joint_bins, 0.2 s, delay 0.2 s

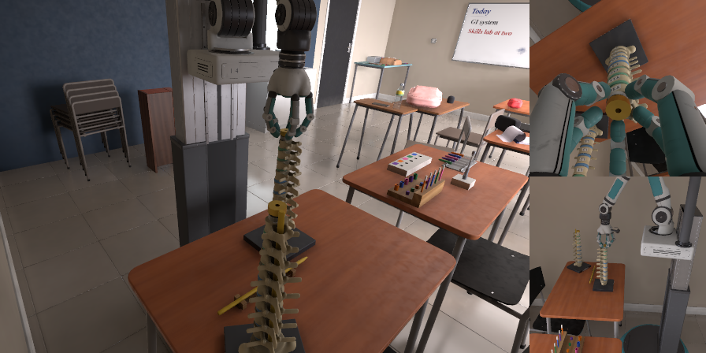R joints 8 15 135 0 30 -23, 419 -51 338, 0 0 -100, 97 26 0, 37, tips 0 -26 146, 25 -8 146, 15 21 147, -16 21 147, -25 -8 147. Torso joints 882. Base. Camera 985 -530 574, -72 54 -44, 58 81 5

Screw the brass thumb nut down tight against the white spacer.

129 128 129 130 126 43 45 128 132 128 125 129 128 125 124 128 131 124 128 133 130 128 128 128 128 128
